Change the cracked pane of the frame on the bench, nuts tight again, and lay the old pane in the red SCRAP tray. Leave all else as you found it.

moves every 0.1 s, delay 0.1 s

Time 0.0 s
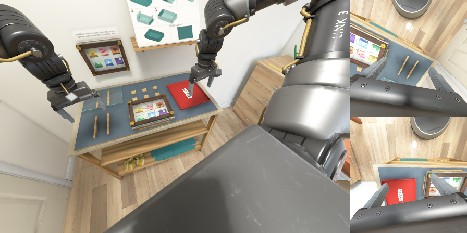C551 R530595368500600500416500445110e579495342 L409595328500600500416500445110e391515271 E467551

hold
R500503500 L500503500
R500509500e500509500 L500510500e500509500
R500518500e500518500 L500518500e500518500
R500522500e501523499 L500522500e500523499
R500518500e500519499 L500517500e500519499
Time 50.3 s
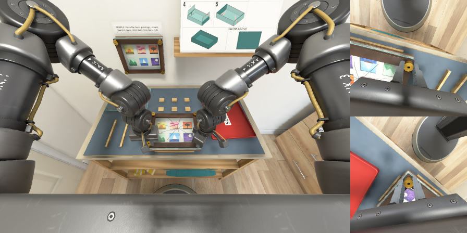C553 R528633310500600500458500409022e571524327 L467633309500600500403500476022e425523327 E500553

R500500500500437500500 L500500500500437500500
R500500500500436500500 L500500500500436500500
R500500500500436500500 L500500500500436500500e499499500
R500500500500436500500 L500500500500437500500
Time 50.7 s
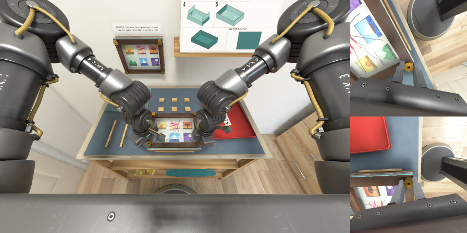C553 R528633310500600500539500408022e571523327 L467633309500600500453500412022e425523327 E500553

R500500500500436500500e499498500 L500500500500436500500
R500500500500437500500 L500500500500436500500
R500500500500436500500 L500500500500436500500e499498500
R500500500500436501500 L500500500500436500500
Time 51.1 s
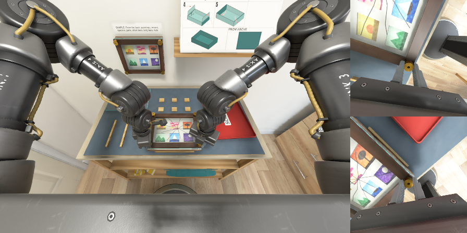C553 R528634310500600500590500457022e571523327 L468633309500600500524500403022e425523327 E500553

R500500500500437501500e501499499 L500500500500437500500e500498499
R500500500500437500500 L500500500500436500500
R500500500500436500500 L500500500500436500500e501498500
R500500500500436500500 L500500500500436500500
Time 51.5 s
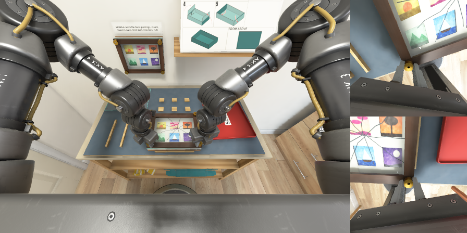C553 R528633310500600500588500548022e571523327 L467633310500600500592500462022e425523327 E500553

R500500500500436501500 L500500500500436500500
R500500500500437500500e501499500 L500500500500437500500e501498499
R500500500500436500500 L500500500500437500500
R500500500500436500500 L500500500500436500500
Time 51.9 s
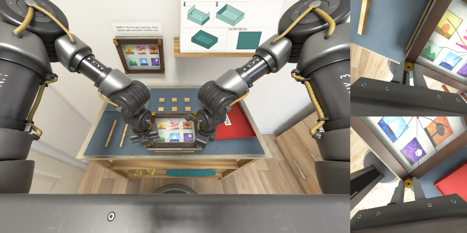C553 R528633310500600500533500594022e571523327 L467633309500600500594500533022e425523327 E500553

R500500500500436500500e500499500 L500500500500435500500e502499500
R500500500500436500500 L500500500500436500500
R500500500500436500500 L500500499500436500500
R500500499500436500500e500499500 L500500499500437500500e502499500
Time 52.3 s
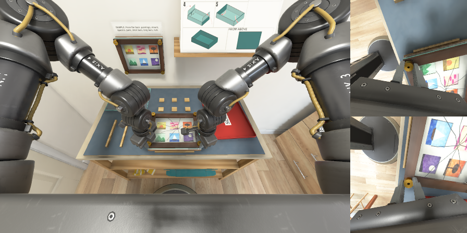C553 R528633310500600500443500582022e571523327 L467633309500600500528500596022e425522327 E500553

R500499500500437500500 L500500500500437500500
R500499500500436500500 L500500500500436500500
R500499500500440500500e498499499 L500499500500440500500
R500498500500459500500 L500498500500459500500
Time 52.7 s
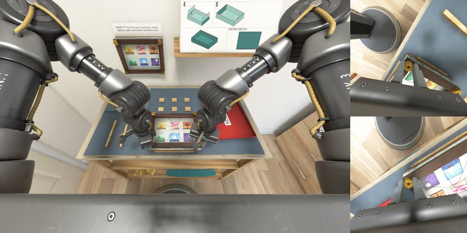C553 R528633310500600500403500523022e571523327 L467633309500600500457500590022e425522327 E500553

R500497500 L500496500
R500497500500496500500 L500496500500496500500
L500498500
R500499500
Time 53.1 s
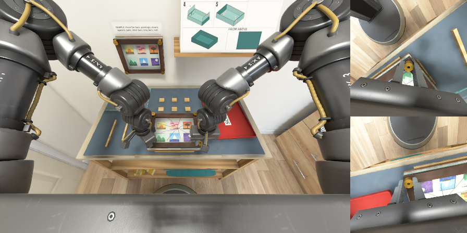C553 R528632310500600500400500497022e571522327 L467632309500600500435500576022e425521326 E500553

hold
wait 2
R500493499 L500493499
R500488500500502500500 L500488500500501500500
R502486500500512500500 L499486502500507500500e497485494
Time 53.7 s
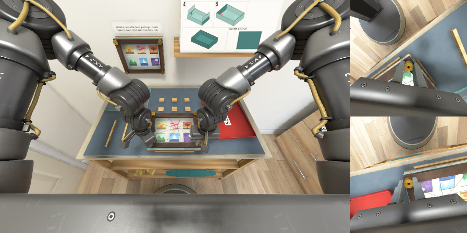C553 R528630310500600500400500498022e572520326 L467630309500600500435500576022e425519325 E500553

R504490500500524500500 L496490504500514500500
R510493502500537500500 L490493512500522500500
R517496503499545500500e518495495 L483496521500527500500
R523498505499550500500 L477498529500529500500
